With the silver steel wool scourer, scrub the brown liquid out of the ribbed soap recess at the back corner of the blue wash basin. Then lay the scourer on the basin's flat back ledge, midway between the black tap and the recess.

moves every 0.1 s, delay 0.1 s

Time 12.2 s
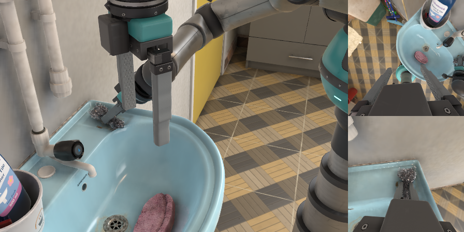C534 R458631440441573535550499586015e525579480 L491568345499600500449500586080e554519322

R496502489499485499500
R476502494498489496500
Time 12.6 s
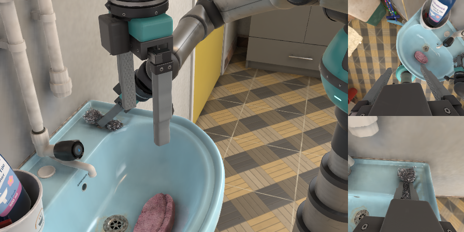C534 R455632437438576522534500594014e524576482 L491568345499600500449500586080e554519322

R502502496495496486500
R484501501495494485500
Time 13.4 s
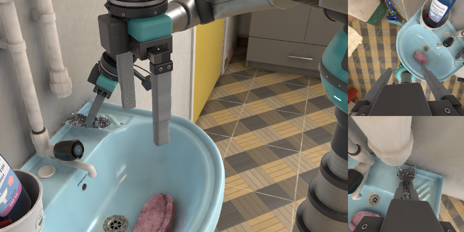C534 R449624425455589503505500600014e517574476 L491568345499600500449500586080e554519322

R497498489500495499500
R499499496500498500500
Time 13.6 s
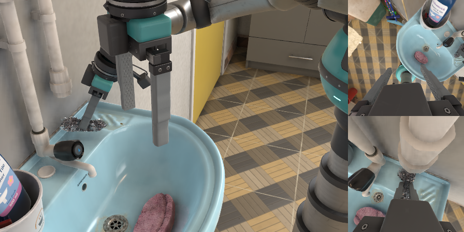C534 R448624422456590500499500600014e516575474 L491568345499600500449500586080e554519322

R500500500
hold
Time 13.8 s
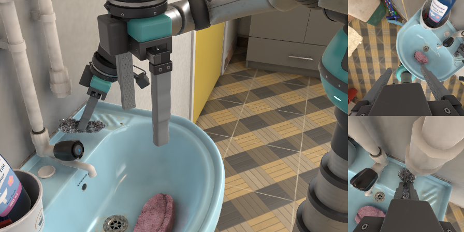C534 R448624421456590499498500600014e516574475 L491568345499600500449500586080e554519322

hold
R500500500500500500507
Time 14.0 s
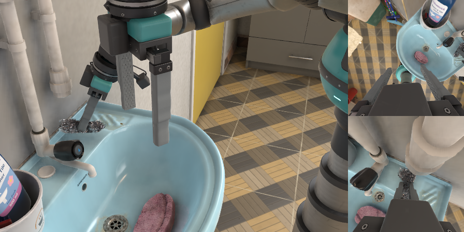C534 R448624421456590499498500600014e516574475 L491568345499600500449500586080e554519322

R500500501500501500500
R502501506500505501505
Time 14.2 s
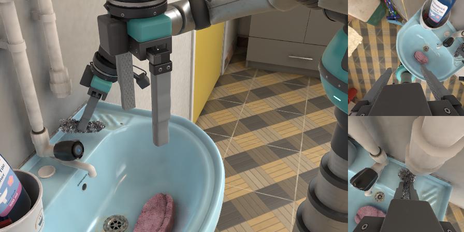C534 R448624421456590499498500600015e516574475 L491568345499600500449500586080e554519322

R505501512501509503500
R509501521502515506507
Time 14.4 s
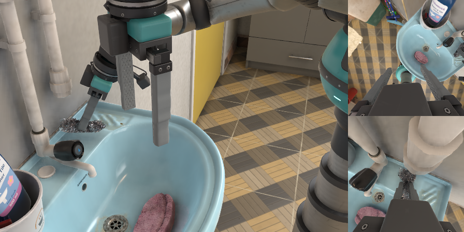C534 R449624422455589501501500600014e517574475 L491568345499600500449500586080e554519322

R512501527503520508500
R513501529503522509505
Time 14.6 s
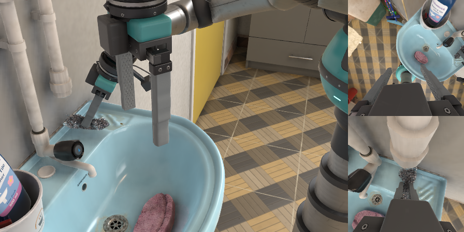C534 R451624428451586509516499599015e520574479 L491568345499600500449500586080e554519322

R513502529503522508500
R513503527503522508507e505500505
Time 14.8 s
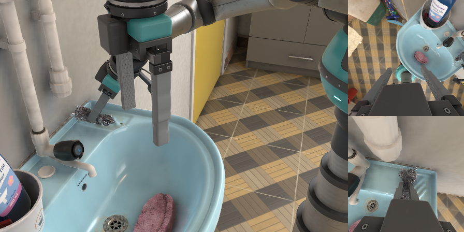C534 R454624435447583520532498595014e521573481 L491568345499600500449500586080e554519322

R512503524503520508500
R509507519502515506505
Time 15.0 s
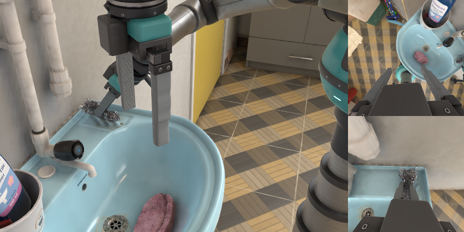C534 R457625440446579530547499588015e522574481 L491568345499600500449500586080e554519322

R507512513501509503500
R504515508501505501500
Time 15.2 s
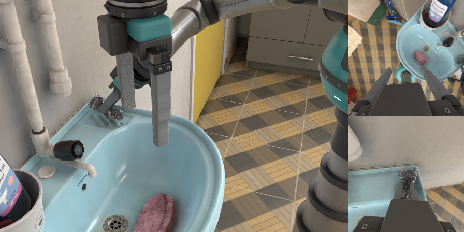C534 R458626443446576535554500584015e523574482 L491568345499600500449500586080e554519322

R503517502500502501507
R509511494500503501500
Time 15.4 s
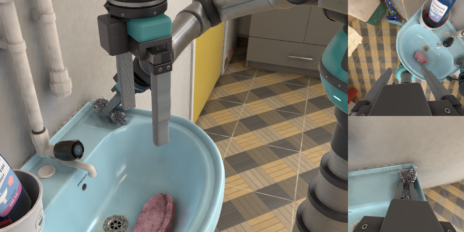C534 R459630446446575538558500582014e524576481 L491568345499600500449500586080e554519322

R516506490501506500505
R508504498498509497500
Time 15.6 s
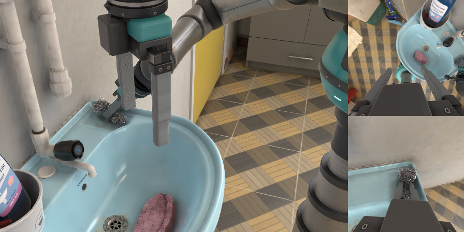C534 R462631444446574540560501580015e524580479 L491567345499600500449500586080e554519322

R498504507495511493500
R505504498492509490500
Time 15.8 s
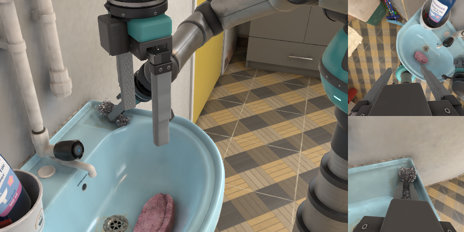C534 R463631444449575542565501576014e524580478 L491568345499600500449500586080e554519322

R514502486492505491500
R502502492497496496500
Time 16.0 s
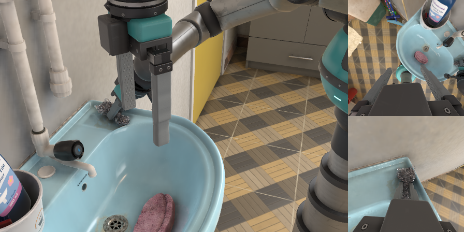C534 R464632444459582541571500571014e523581477 L491568345499600500449500586080e554519322

R486500504502488502500
R485495504502486502500
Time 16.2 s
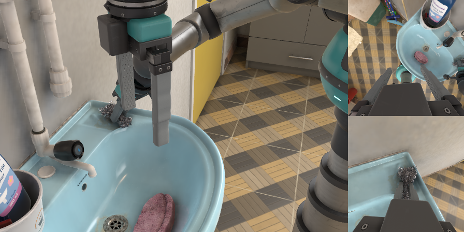C534 R464632443459582539568499574014e523580478 L491568345499600500449500586080e554519322

R490490495500486499500
R491485485498482497500
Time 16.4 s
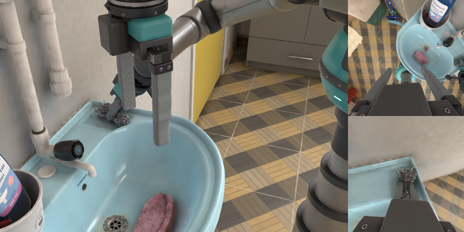C534 R461630443454582535560499580014e523577480 L491568345499600500449500586080e554519322

R490483479498479495500
R486487475498477495507
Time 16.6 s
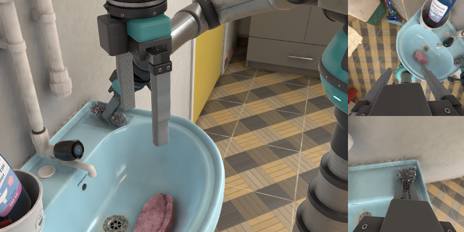C534 R459627440452583527547499588014e522574481 L491568345499600500449500586080e554519322

R483493472497477495500
R482497471497477495505
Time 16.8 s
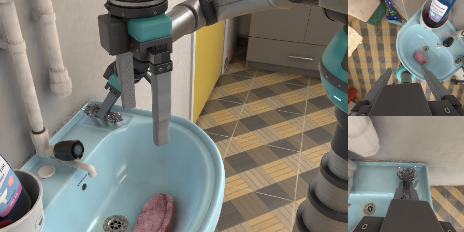C534 R455625434452586518531498595015e520574480 L491568345499600500449500586080e554519322

R483498472498478495500
R487498477499482496500
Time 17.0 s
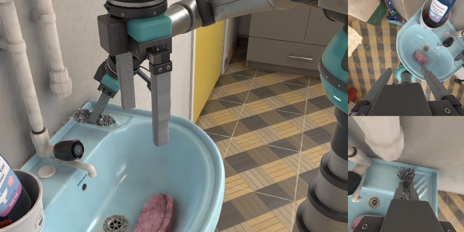C534 R452624427453588508515499599014e518575477 L491568345499600500449500586080e554519322

R491498484499487498507
R495500492499493499500
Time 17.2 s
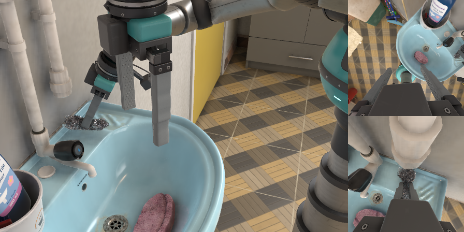C534 R449624424455589503505499600014e517575475 L491568345499600500449500586080e554519322

R498500498499498499505
hold
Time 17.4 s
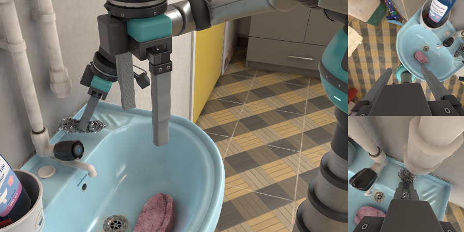C534 R448624422456590499499500600015e517575475 L491568345499600500449500586080e554519322

R500500500500500500507
hold
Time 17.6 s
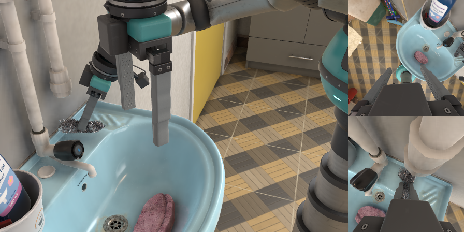C534 R448624422456590499499500600014e517575475 L491568345499600500449500586080e554519322

hold
R500500500500500500505
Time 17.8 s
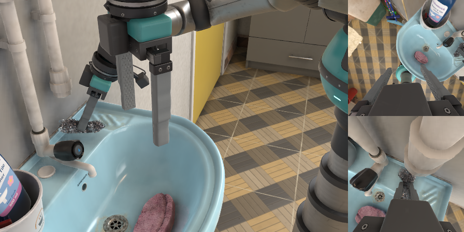C534 R448624422456590499498500600015e517575474 L491568345499600500449500586080e554519322

hold
R500500500500500500507
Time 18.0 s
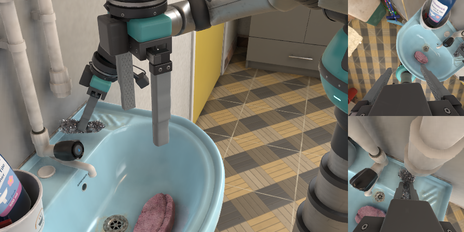C534 R448624422456590499498500600014e517575474 L491568345499600500449500586080e554519322

hold
hold
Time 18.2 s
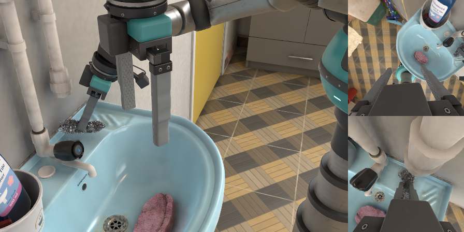C534 R448624422456590499498500600015e517575474 L491568345499600500449500586080e554519322

R499503500500497501505
R498507501500493501500
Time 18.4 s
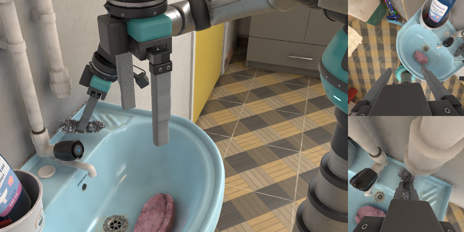C534 R448624422456590499498500600015e517575474 L491568345499600500449500586080e554519322

R497511501500490501507
R496512500500489501500
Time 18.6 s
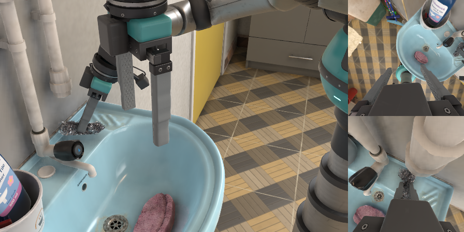C534 R448625422456590497493500600014e517575475 L491568345499600500449500586080e554519322

R496511500500490501500
R497509500500492501505
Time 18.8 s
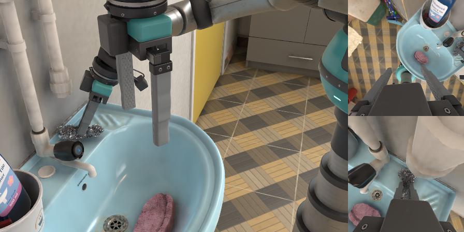C534 R447628422456589493485500599015e518575476 L491568345499600500449500586080e554519322

R498505500
R500502500500499500506
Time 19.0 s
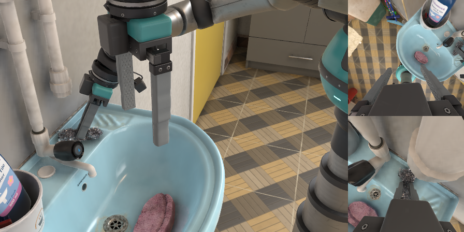C534 R446630422456589490479500598014e519575477 L491568345499600500449500586080e554519322

R500501500
hold
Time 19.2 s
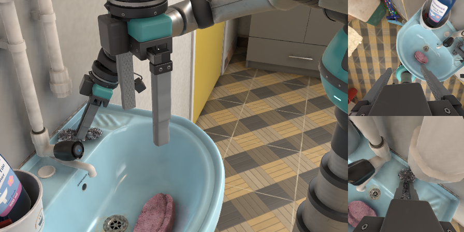C534 R446630422456589490478500597014e519575477 L491568345499600500449500586080e554519322

hold
hold
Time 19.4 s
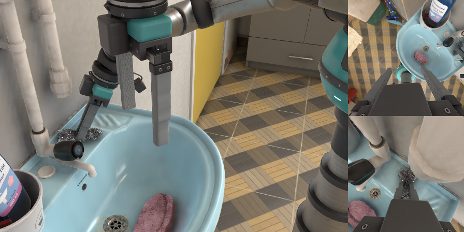C534 R446630422456589490478500597014e519575477 L491568345499600500449500586080e554519322

R499501500500500500540
R500501500500500500540
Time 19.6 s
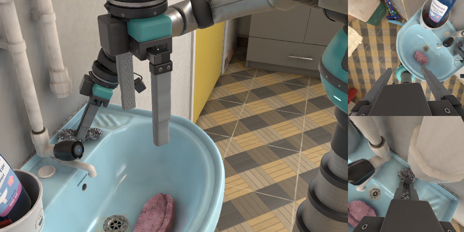C534 R446630422456589490478500597023e519575477 L491568345499600500449500586080e554519322

R500500500500500500535
hold
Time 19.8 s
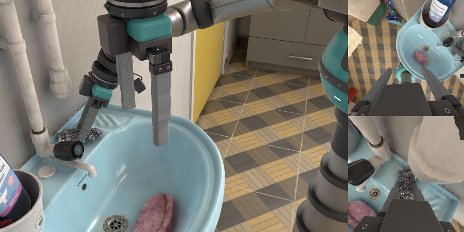C534 R446631422456589490478500597043e519575477 L491568345499600500449500586080e554519322

hold
hold
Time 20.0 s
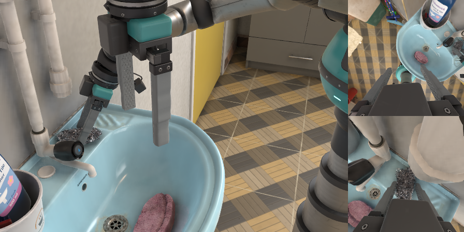C534 R446631422456589490478500597056e519575477 L491568345499600500449500586080e554519322

hold
hold
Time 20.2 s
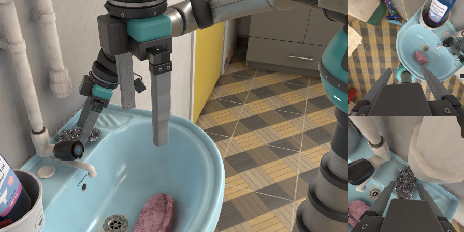C534 R446631422456589490478500597064e519575477 L491568345499600500449500586080e554519322

R501497500
R504491501
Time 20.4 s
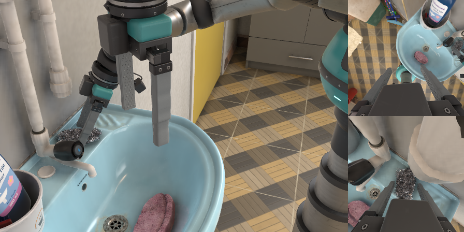C534 R446630422456589490478500597064e519574477 L491568345499600500449500586080e554519322

R511481502
R519471503e503476517
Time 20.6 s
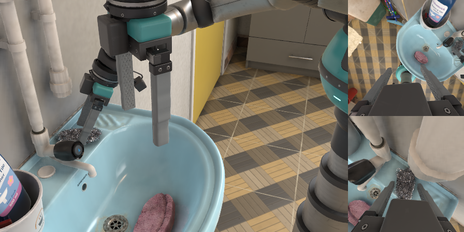C534 R447628422456589490478500598064e519572479 L491568345499600500449500586080e554519322

R525465503
R529465501
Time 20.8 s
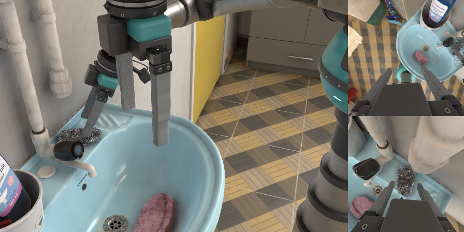C534 R451622423455589490478500598064e519569482 L491568345499600500449500586080e554519322

R527473500
R519482500
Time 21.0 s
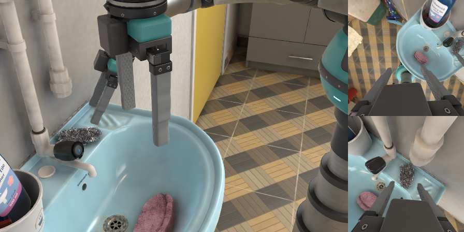C534 R458613423455589490478500598064e521559487 L491568345499600500449500586080e554519322

R510491500500499499500
R504497500
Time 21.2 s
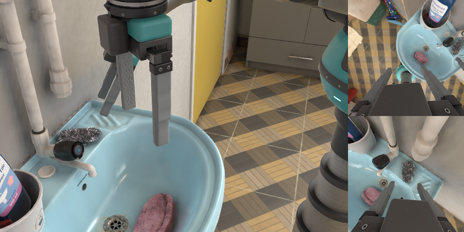C534 R462610423455589490478500598064e522557488 L491568345499600500449500586080e554519322

hold
hold
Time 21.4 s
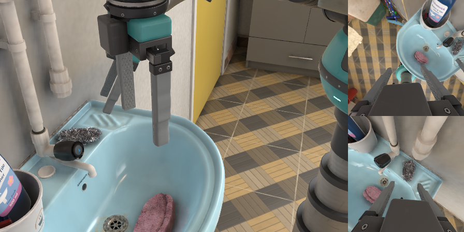C534 R462609423456589489477500597064e522556488 L491568345499600500449500586080e554519322

hold
hold
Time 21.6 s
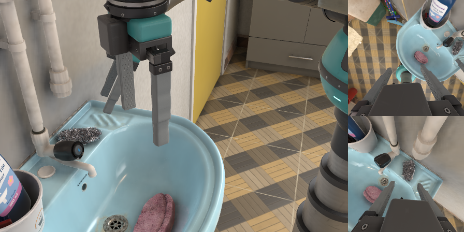C534 R462609423456589489477500597064e522556488 L491568345499600500449500586080e554519322

hold
hold
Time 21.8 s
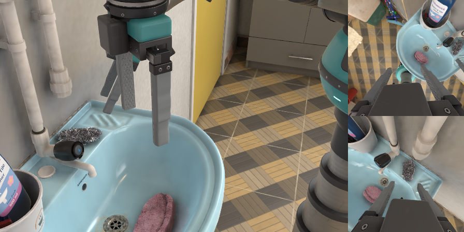C534 R462609423456589489477500597064e522556488 L491568345499600500449500586080e554519322

hold
hold
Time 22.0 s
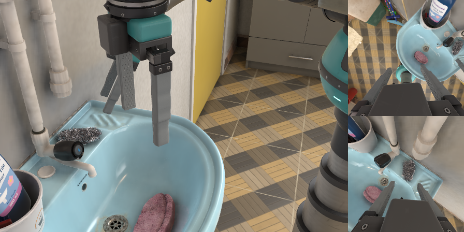C534 R462609423456589489477500597064e522556488 L491568345499600500449500586080e554519322

hold
hold
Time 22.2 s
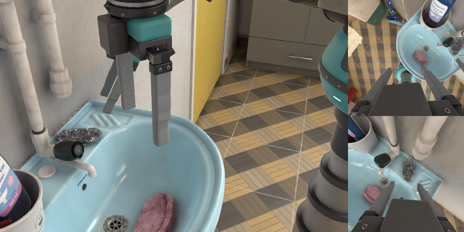C534 R462609423456589489477500597064e522556488 L491568345499600500449500586080e554519322

hold
hold
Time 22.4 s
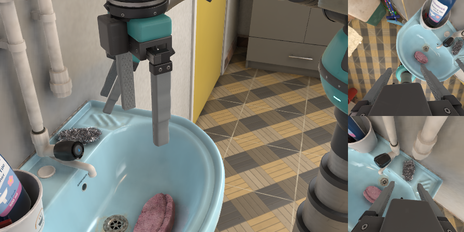C534 R462609423456589489477500597064e522556488 L491568345499600500449500586080e554519322

hold
hold
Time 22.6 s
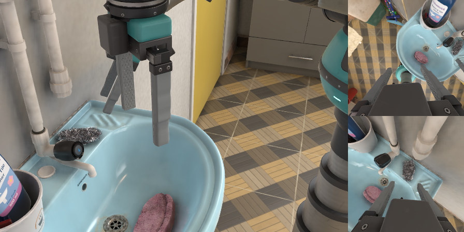C534 R462609423456589489477500597064e522556488 L491568345499600500449500586080e554519322

hold
hold
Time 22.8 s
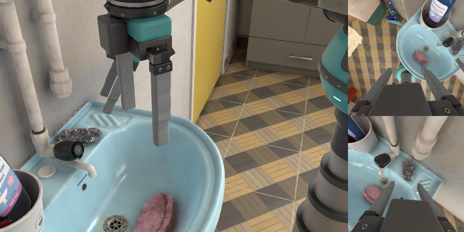C534 R462609423456589489477500597064e522556488 L491568345499600500449500586080e554519322

done
